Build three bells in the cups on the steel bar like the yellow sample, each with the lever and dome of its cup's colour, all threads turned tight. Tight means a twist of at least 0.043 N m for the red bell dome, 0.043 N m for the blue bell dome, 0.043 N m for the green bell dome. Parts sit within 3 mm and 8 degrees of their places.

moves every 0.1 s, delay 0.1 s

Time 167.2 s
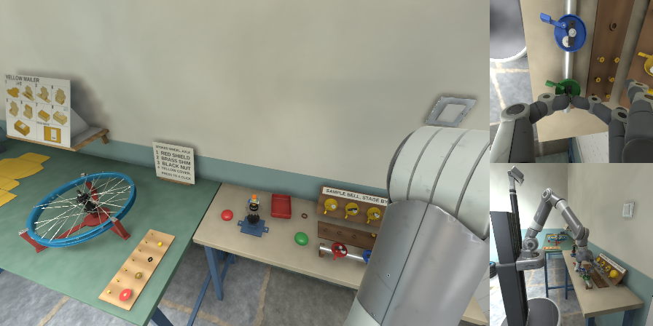C538 R634663324505598518528481594003t500484658i530601673m500511660r470600674e556535289

R501500500
hold
hold
R499500501
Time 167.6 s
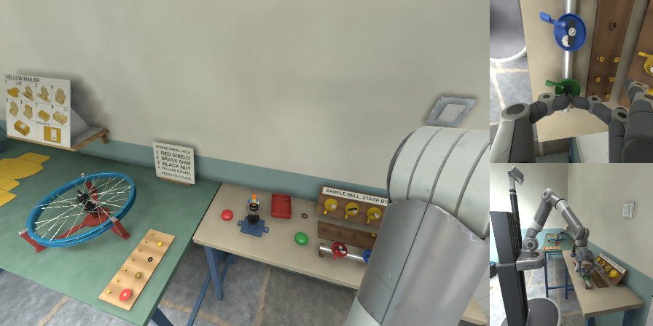C538 R635663324505598518528481594003t500484658i530601673m500511660r470600674e556535289

hold
R499500500
hold
R499500499
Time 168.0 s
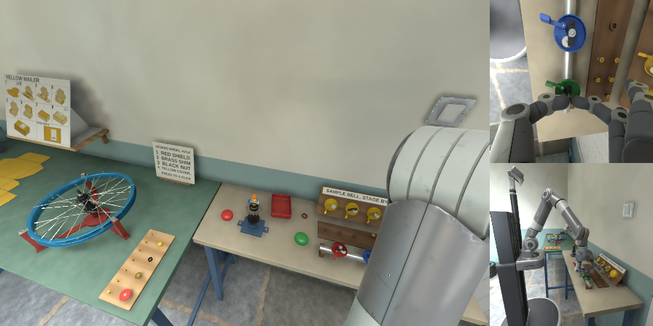C538 R634663325505598518528481594003t500484658i530601673m500511660r470600674e556535289

hold
R500499499
R501499499
R501500500
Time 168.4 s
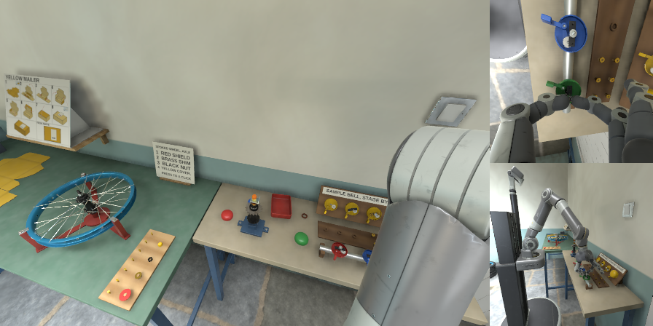C538 R634663324505598518528481594003t500485658i530601673m500511660r470600674e556535288

hold
R500500501
hold
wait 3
R500502500
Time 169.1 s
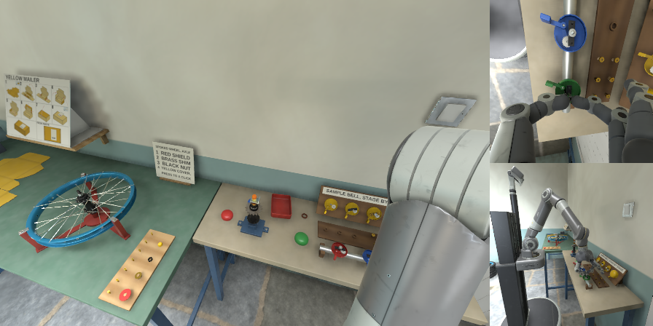C538 R634663324505598518528481594003t500485658i530601673m500511660r470600674e556535289

R500504500
R500506500
R500506500
R500504500
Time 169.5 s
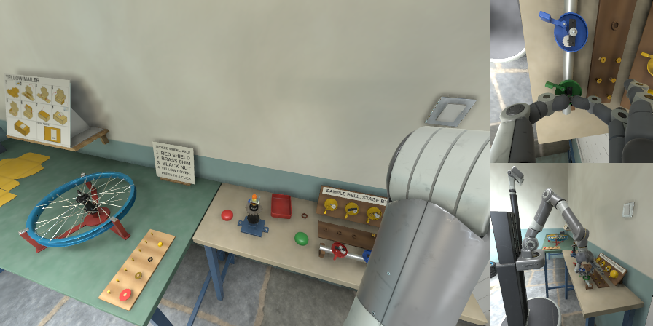C538 R635665324505598518528481594003t500485657i530601673m500511660r470600674e556536290

R500502500
R500501500
hold
hold
